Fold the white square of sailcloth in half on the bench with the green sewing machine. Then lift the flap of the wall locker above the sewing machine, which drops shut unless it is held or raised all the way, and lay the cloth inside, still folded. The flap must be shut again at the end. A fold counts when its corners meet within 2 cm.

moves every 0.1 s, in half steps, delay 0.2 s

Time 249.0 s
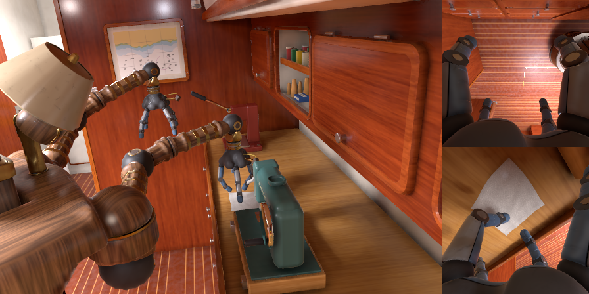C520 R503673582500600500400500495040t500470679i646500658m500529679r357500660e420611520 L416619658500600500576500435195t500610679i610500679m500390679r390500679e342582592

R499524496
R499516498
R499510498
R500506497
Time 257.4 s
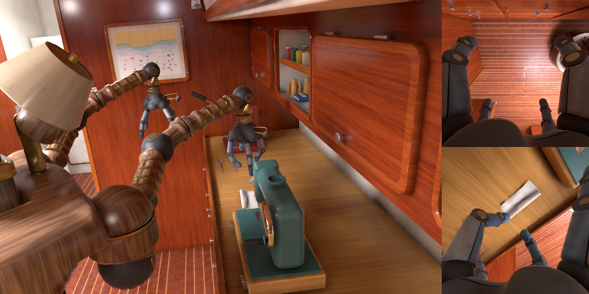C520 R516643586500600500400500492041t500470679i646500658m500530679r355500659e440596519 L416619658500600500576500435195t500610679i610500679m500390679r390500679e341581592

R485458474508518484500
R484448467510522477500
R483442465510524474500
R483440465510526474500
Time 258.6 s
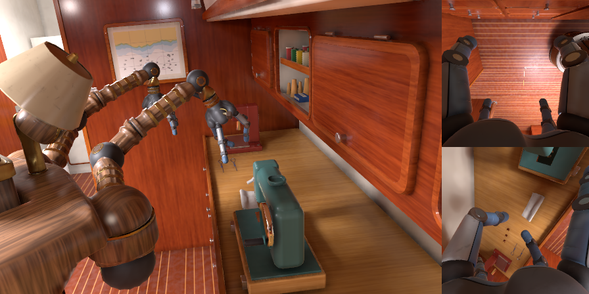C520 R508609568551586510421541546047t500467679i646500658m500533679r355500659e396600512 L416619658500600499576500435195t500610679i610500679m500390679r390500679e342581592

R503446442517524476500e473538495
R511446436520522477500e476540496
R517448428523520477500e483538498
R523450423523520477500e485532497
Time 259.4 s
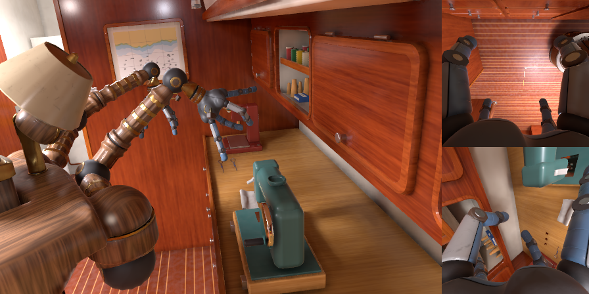C520 R516585539579559515455539580047t500467679i646500658m500533679r355500659e385613509 L416619658500600499576500435195t500610679i610500679m500390679r390500679e342581592

R533456413527518479500
R533456413527516479500
R535456412528516478500
R535456412528516478500
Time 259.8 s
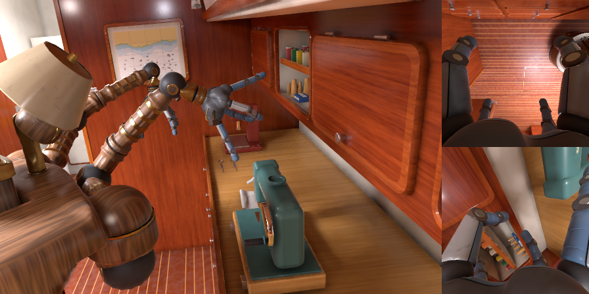C520 R524575520589543516471527592047t500467679i646500658m500533679r355500659e386616509 L416619658500600499576500435195t500610679i610500679m500390679r390500679e342582592

R536458410527516479500
R538464406525516480500
R542474401522514483500
R542486398517512486500
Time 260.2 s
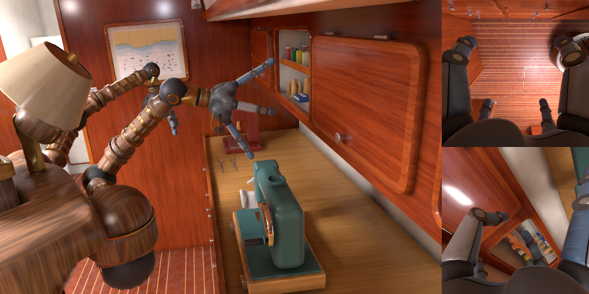C520 R533565498596525512486508599047t500467679i646500658m500533679r355500659e391617512 L416619658500600500576500435195t500610679i610500679m500390679r390500679e342582592

R544500397513508490500
R543510400508506494500
R543520400505504496500
R543526403
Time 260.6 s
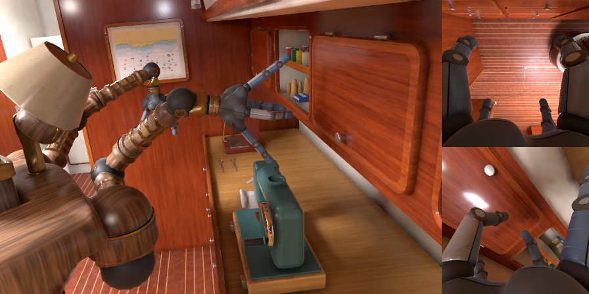C520 R543565477598518509491501600047t500467679i646500658m500533679r355500659e399610514 L416619658500600500576500435195t500610679i610500679m500390679r390500679e342582592

R543528405
R538528412
R530522431
R520514454
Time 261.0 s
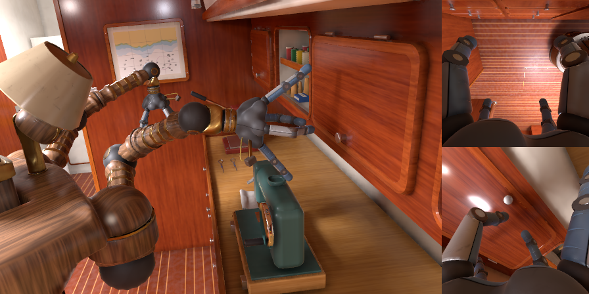C520 R552571458598517509491500600047t500467679i646500658m500533679r355500659e412600516 L416619658500600500576500435195t500610679i610500679m500390679r390500679e342582592

R509506475
hold
hold
hold
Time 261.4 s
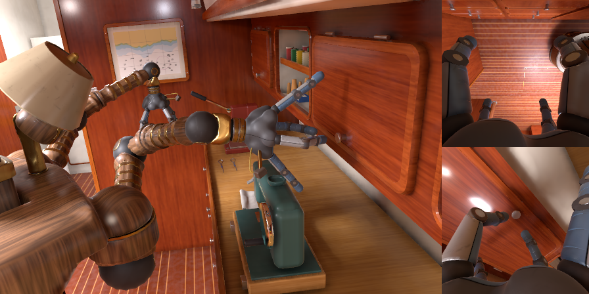C520 R553572454598517508491500600047t500467679i646500658m500533679r355500659e417596517 L416619658500600500576500435195t500610679i610500679m500390679r390500679e342582592

hold
hold
hold
R501502494
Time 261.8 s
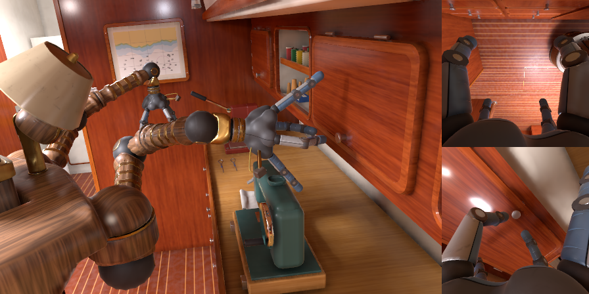C520 R554572454598517508492500600047t500467679i646500658m500533679r355500659e417596517 L416619658500600500576500435195t500610679i610500679m500390679r390500679e342582592

hold
hold
hold
R519506498502500496500
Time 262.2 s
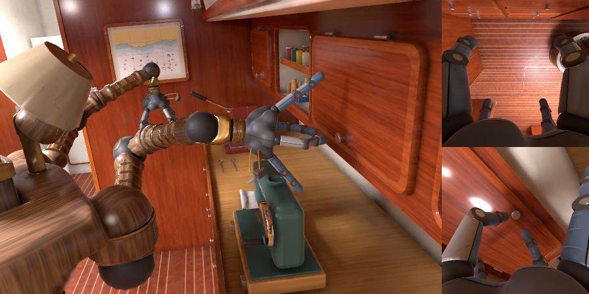C520 R554573454598517508492500600047t500467679i646500658m500533679r355500659e417596517 L416619658500600500576500435195t500610679i610500679m500390679r390500679e342582592

R538512500503502490500
R547516501502502486500
R544514501502500486500
R532508498501500489500
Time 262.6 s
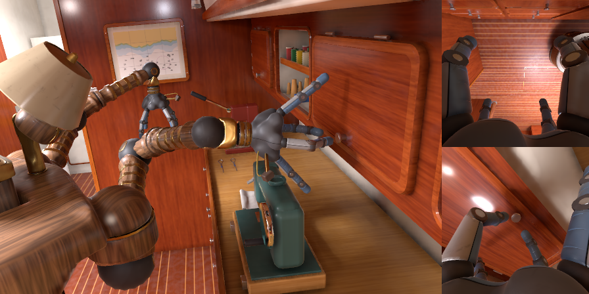C520 R560575455599511508492500600047t500467679i646500658m500533679r355500659e424602519 L416619658500600500576500435195t500610679i610500679m500390679r390500679e342582592

R522502495501500492500
R519500495499500493500
R522502498501500494500
R522502498501498494500
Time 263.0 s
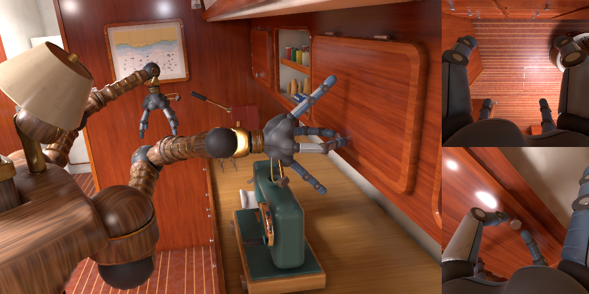C520 R567575455600504507493500600047t500467679i646500658m500533679r355500659e431608521 L415619658500600500576500435195t500610679i610500679m500390679r390500679e341582592

R519500498501500494500
hold
R512500499t500501500m500498500r499500499
Rt500504499i497500502m499494498r502500501
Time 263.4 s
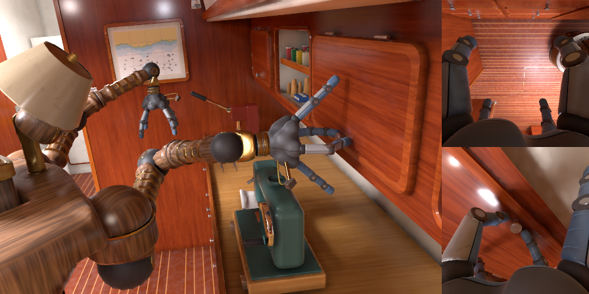C520 R569575455600501507493500600045t500468678i646500658m501532678r355500659e434611521 L415619658500600500576500435195t500610679i610500679m500390679r390500679e342582592

R510500497t500507497i493500506m499489496r506500505 L502498496
R509500498500498500500i492500506r509500507
R503500500t500504499i492500506m500496499r507500505
R497500500t500493504i506500495m500510504r489500491
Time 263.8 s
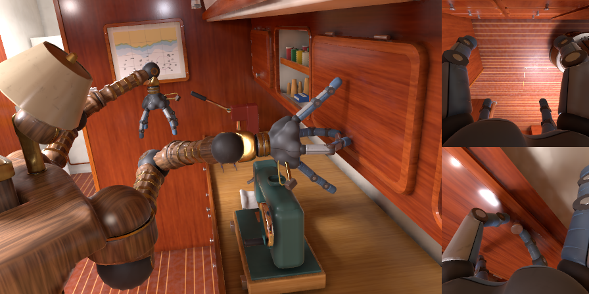C520 R569576455600501507493500600030t500474675i639500664m500524675r366500668e435611521 L416619658500600500576500435195t500610679i610500679m500390679r390500679e342582592

R493498498t500491505m500512505 L500498497
R492498496t500490505m500509504
Rt500493503r495500496 L501496494
Rt500496501m500500499r497500497
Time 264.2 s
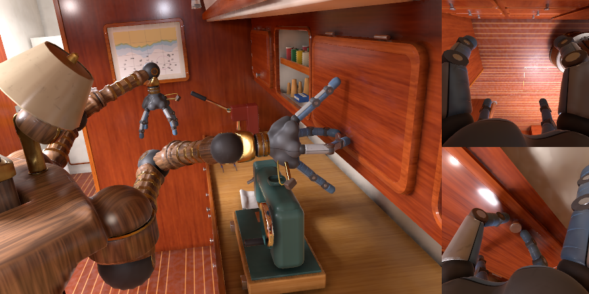C520 R568575455600501508492500600048t500466680i645500658m500533679r357500660e434611521 L416619658500600499576500435195t500610679i610500679m500390679r390500679e342582592

Rm500499499
Rt500499500
Rt500505499m500497500
Rt500509498m500495500
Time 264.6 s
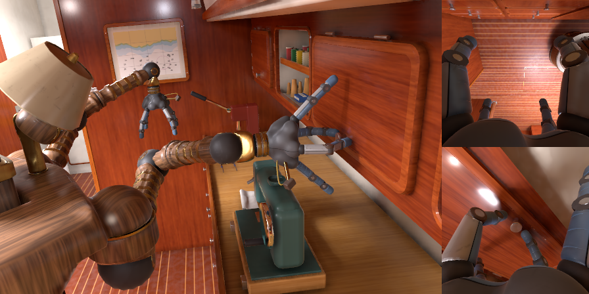C520 R568575455600501508492500600051t500463681i646500658m500533679r354500657e434611521 L416619658500600500576500435195t500610679i610500679m500390679r390500679e341582592

hold
Rt500507499m500495500
R499500496t500505500m500495500
Rt500504500m500495500
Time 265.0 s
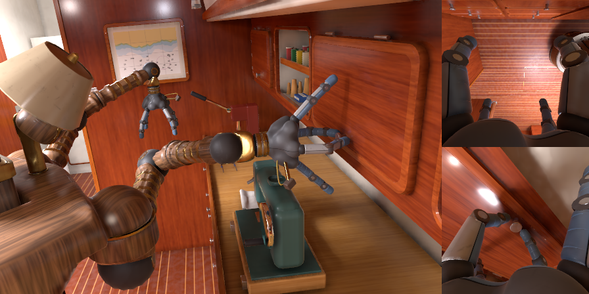C520 R568575455600501508492500600037t500472679i646500658m500528679r354500657e434611521 L416619658500600500576500435195t500610679i610500679m500390679r390500679e341582592

Rt500505500m500495500
Rt500505500m500495500
Rt500505500m500495500
Rt500500499m500497500
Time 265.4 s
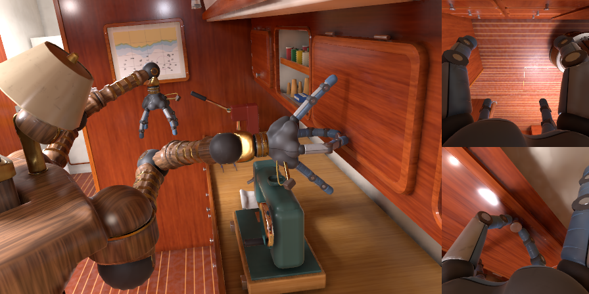C520 R568575455600501508492500600025t500478679i646500658m500523679r354500657e434611521 L416619658500600500576500435195t500610679i610500679m500390679r390500679e341582592

Rt500510494i498500501m500484491r503500503
Rt500520487i495500504m500470480r507500506
Rt500528482i492500506m500461471r507500506
Ri492500506m501463472r508500506
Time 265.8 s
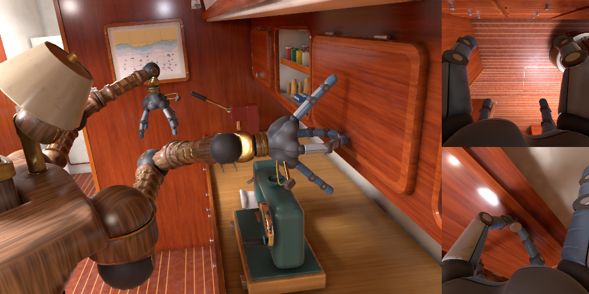C520 R568575455600501508492500600020t500480678i642500660m499520678r358500661e434611521 L416619658500600500576500435195t500610679i610500679m500390679r390500679e341582592

Rt500526483i492500506r508500506
Ri492500506m502464474r508500506
Ri492500505r508500505
Ri492500505r508500505
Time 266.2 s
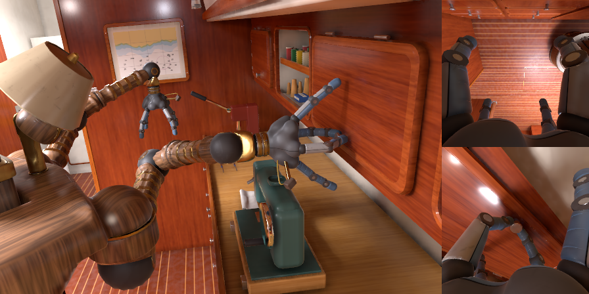C520 R568575455600501508492500600018t500482677i634500667m499519677r366500667e434611521 L416619658500600500576500435195t500610679i610500679m500390679r390500679e341582592

R491500495501500502500i492500505r508500505
R481500495501500504500i492500505r508500505
R469496494499500508500i491500504r508500504
R457492493500500513500
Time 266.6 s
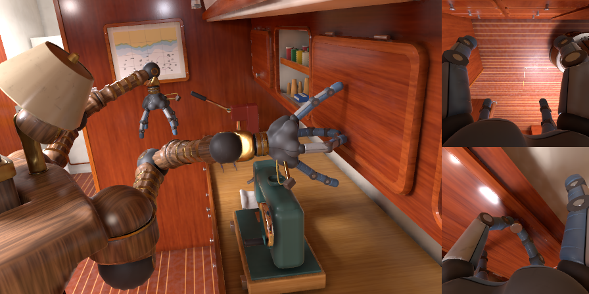C520 R567575455600503508492500600018t500481677i623500674m499519677r377500674e432610521 L416619658500600500576500435195t500610679i610500679m500390679r390500679e341582592

R445488492500500516500i494500503r504500502
R440484491500500516500r504500502
R438480493500500516500
R443478492500500516500
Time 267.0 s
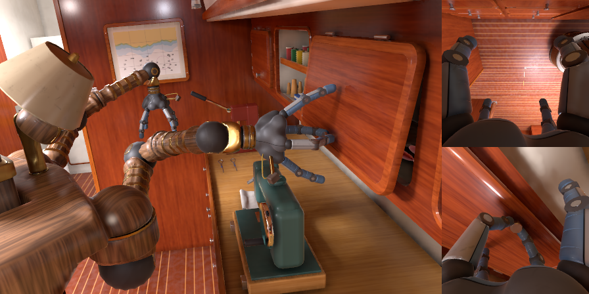C520 R557573454599512508492499600018t500482677i616500677m499519677r382500676e420600518 L415619658500600499576500435195t500610679i610500679m500390679r390500679e341582592

R454480493500500513500
R467486493499500508500 L500498497
R482494494
R493500495
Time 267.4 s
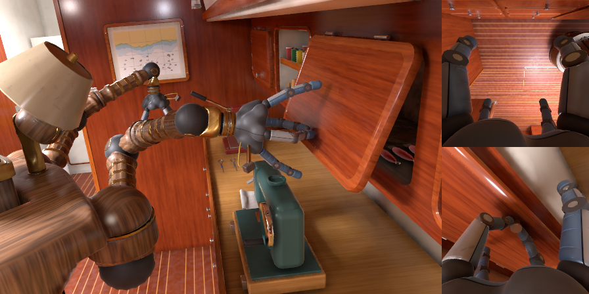C520 R546569453597522508492500600018t500481677i615500677m499519678r384500677e410593514 L416619658500600499576500435195t500610679i610500679m500390679r390500679e342582592

hold
hold
Rt500525484r501500499
Rr517500506
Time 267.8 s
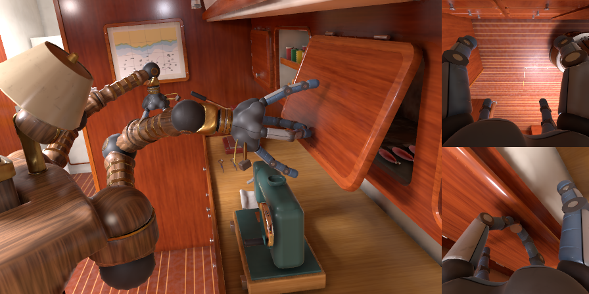C520 R546568453597522508492500600018t500481677i615500677m499519678r384500677e410593514 L416619658500600500576500435195t500610679i610500679m500390679r390500679e342582592

Rr517500506
Rr517500505
Rr518500504
Rr518500503
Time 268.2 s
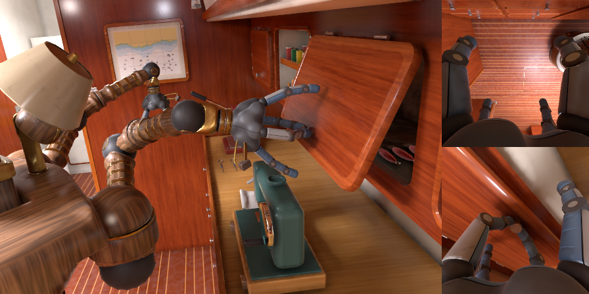C520 R546568453597522508492500600018t500481677i615500677m499519678r403500683e410593514 L416619658500600500576500435195t500610679i610500679m500390679r390500679e341582592

Rr518500503
Rr518500502
Rr518500501
Rr518500500
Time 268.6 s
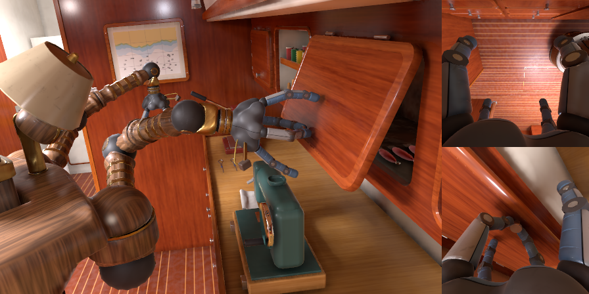C520 R546568453597522508492500600018t500481677i615500677m499519678r422500686e410593514 L416619658500600500576500435195t500610679i610500679m500390679r390500679e342582592

Rr518500499
Rr518500498
Rr496500498
Rr517500497
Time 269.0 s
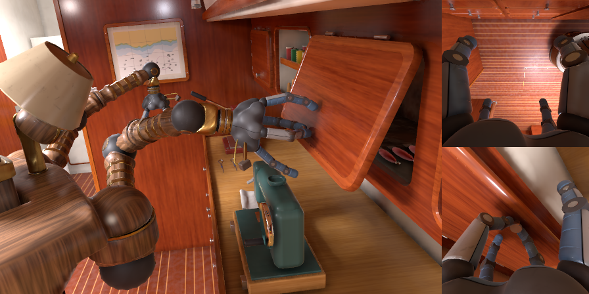C520 R546568453597522508492500600018t500482677i615500677m499519678r445500686e410593514 L416619658500600500576500435195t500610679i610500679m500390679r390500679e342582592

Rr513500499
Rr512500499
Rr511500499
Rr512500498
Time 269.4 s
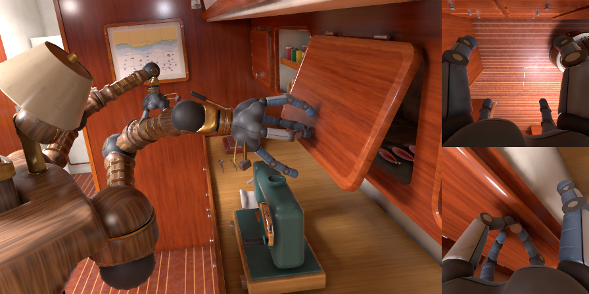C520 R546568453597522508492500600018t500482677i615500677m499519678r457500684e410593514 L416619658500600500576500435195t500610679i610500679m500390679r390500679e342582592

Rr512500498
Rr512500497
hold
hold
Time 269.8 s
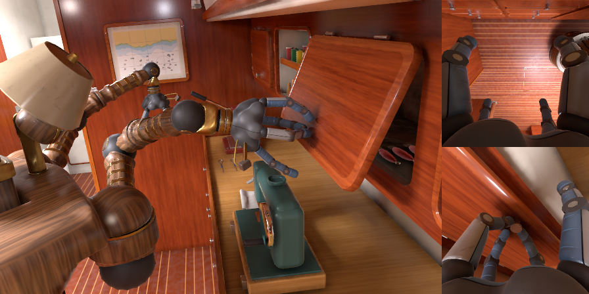C520 R546568453597522508492500600018t500482677i615500677m499519678r470500682e410593514 L416619658500600500576500435195t500610679i610500679m500390679r390500679e342582592

R482492494501500502500
R462478494500500503500
R440460491500500503500
R426446490500500503500
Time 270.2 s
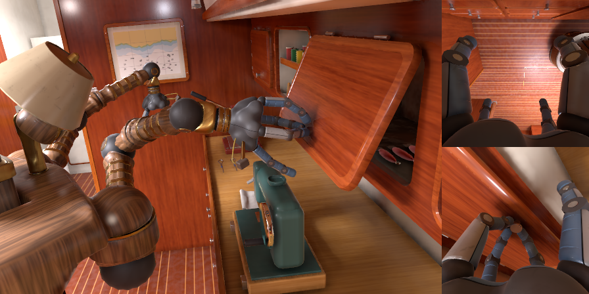C520 R542566453597524508492500600018t500481677i615500677m499519678r475500680e407592513 L416619658500600500576500435195t500610679i610500679m500390679r390500679e341582592

R421434491500500497500
R426426490501500492500
R433420492502500483500 L502498496
R438416493503500475500
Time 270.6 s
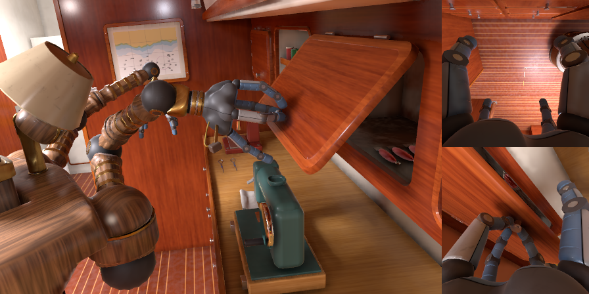C520 R527552452597522507492500600018t500482677i615500677m499519678r475500680e397591509 L415619658500600499576500435195t500610679i610500679m500390679r390500679e341582592

R447410494503500472500
R454406493503500472500
R462414494501500476500
R471424495500500484500
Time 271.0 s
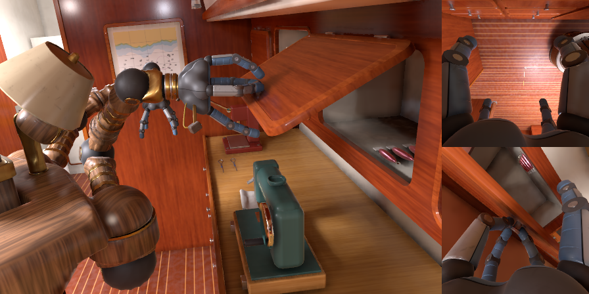C520 R516531451600502508492499600014t500484676i615500677m500517677r475500680e392592507 L416619658500600499576500435195t500610679i610500679m500390679r390500679e342582592

R478434495500500490500
R481442495
R483450495501500494500
R485458494
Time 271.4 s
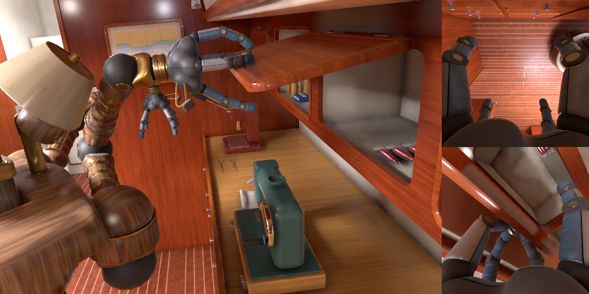C520 R514518451600497508492500600008t500486675i615500677m500514676r475500680e392587506 L416619658500600500576500435195t500610679i610500679m500390679r390500679e341582592

R486474496
hold
Rr506500498
Rr510500497
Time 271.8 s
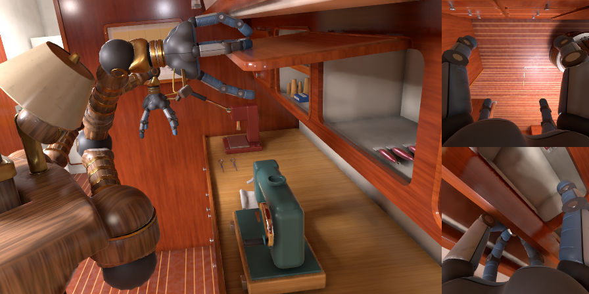C520 R513514451600498508492499600008t500486675i615500677m501514676r476500680e393583505 L416619658500600500576500435195t500610679i610500679m500390679r390500679e341582592

Rt500502495m500492493r510500497
Rt500490498m500507500r510500497
Rr511500496
Rt500490498m499507500r511500495
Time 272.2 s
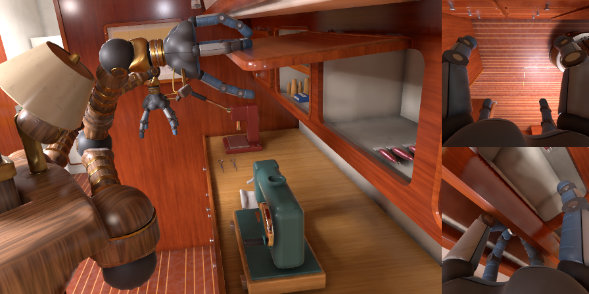C520 R513514451600498508492499600012t500483674i615500677m501515676r480500680e393583505 L416619658500600500576500435195t500610679i610500679m500390679r390500679e341582592

Rt500487500m496507500r507500495
Rt500493502m495507500r501500497
Rt500498503m499507500r496500499
R506502495t500503502m501507499r494500501
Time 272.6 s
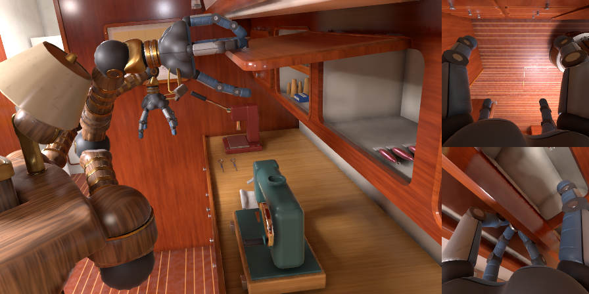C520 R511513451600495508492500600037t500468674i615500677m499525676r484500677e392584505 L415619658500600500576500435195t500610679i610500679m500390679r390500679e342582592

Rm502507499r492500502 L500498497
Rt500502500m502507499r494500503
Rt500502500m501505499r500500501
Rt500503500r504500500 L499496496
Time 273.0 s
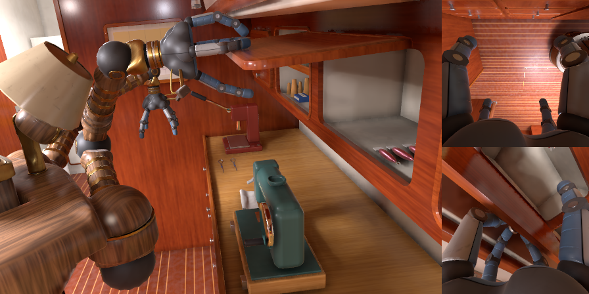C520 R512513450600495508492500600043t500471676i615500677m500533675r476500679e393584505 L416619658500600500576500435195t500610679i610500679m500390679r390500679e342582592

Rt500502500r506500499
R499500496t500499500r503500499
R482500496r501500500e498514504
R458502495501500502500t500497500e487520500
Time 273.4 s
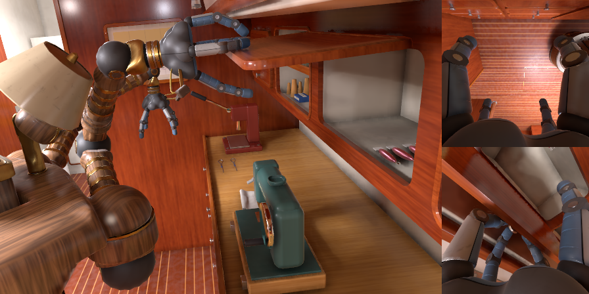C520 R512513450600495508492500600043t500473676i615500677m500536674r480500679e393584505 L416619658500600500576500435195t500610679i610500679m500390679r390500679e342582592

R431504493501500504500t500497500m501501500e472528497
R414506497498500507500e472532497
R419518513494498512500t500501500e492538509
R435536534489498519500t500499502m500499502e524544527
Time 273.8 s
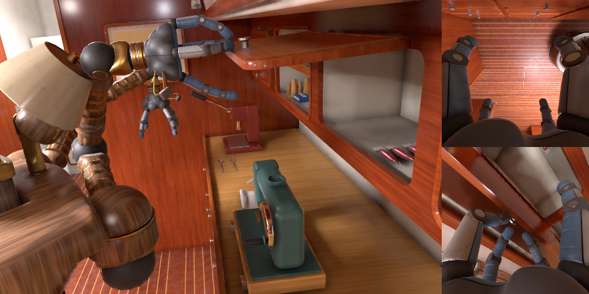C520 R498514450600498508492500600047t500470676i615500677m501536674r480500679e387589504 L415619658500600500576500435195t500610679i610500679m500390679r390500679e342582592

R464554554483498524500t500497502m499497502e525546526
R488564568480496526500t500496502m499497502e505548516
R494568573480494526500m499499502
R493566572478494527500t500498501m500500502
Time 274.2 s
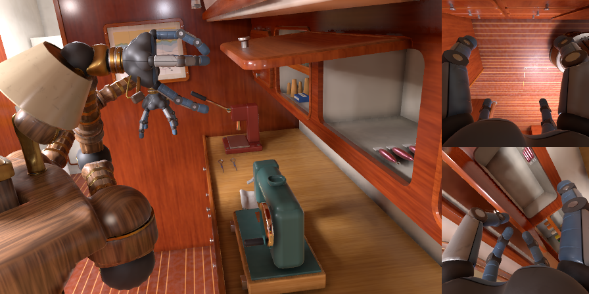C520 R488528464598516509489512599048t500467678i615500677m500534677r480500679e390599509 L416619658500600499576500435195t500610679i610500679m500390679r390500679e342582592

R494566571478494527500
R497566571480492526500
R503568572479488525500
R504566573479486522500
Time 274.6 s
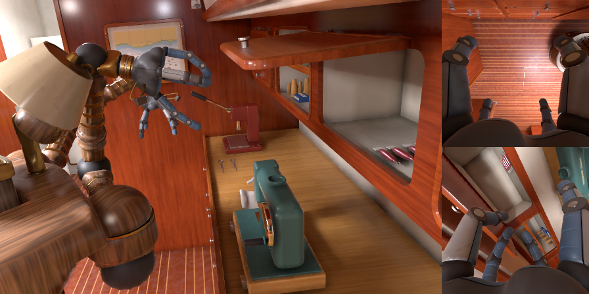C520 R487541479594534509483523596050t500466678i615500677m500535678r480500679e387608509 L415619658500600500576500435195t500610679i610500679m500390679r390500679e342582592

R506566572479486522500
R507568571479484522500e498524501
R510568571479482522500
R512568570480482520500
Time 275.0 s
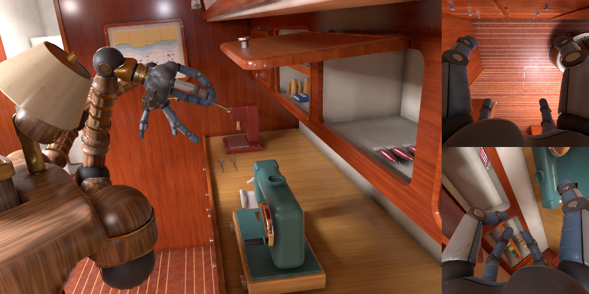C520 R487557496586550511469535588050t500466679i615500677m500535678r480500679e385614509 L416619658500600500576500435195t500610679i610500679m500390679r390500679e342582592

R510566571480482520500
R510566571480482520500e472494484
R510566571480482520500e472488484
R510566571479482519500e491496495
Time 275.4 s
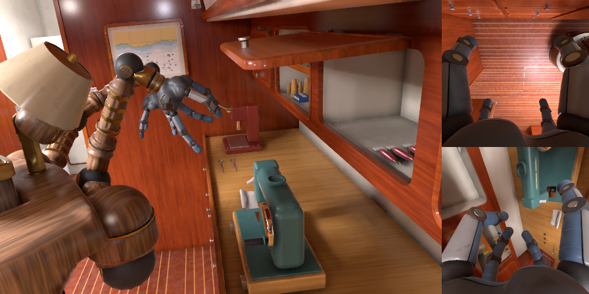C520 R490575514575566511450543575050t500466679i615500677m500535678r480500679e383616507 L416619658500600500576500435195t500610679i610500679m500390679r390500679e342582592

R513568571481482518500e504498502
R514568573482482519500e503490500
R516566572483480521500
R517566570483478521500e510472503
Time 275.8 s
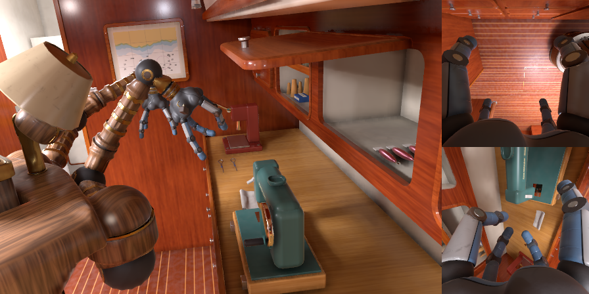C520 R492591531563577508435546561050t500466679i615500677m500535678r480500679e382615507 L416619658500600500576500435195t500610679i610500679m500390679r390500679e342582592

R520568568483478521500e511458501
R522568567486478521500e525464509
R528568567487476523500
R534570565490476523500
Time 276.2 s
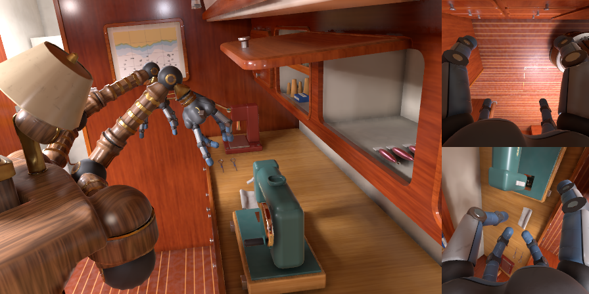C520 R495605545550586506422542546050t500466679i615500677m500535678r480500679e385609508 L416619658500600500576500435195t500610679i610500679m500390679r390500679e342582592

R537570563491474525500
R537570560491474525500
R540568557494474525500
R540568557496474524500
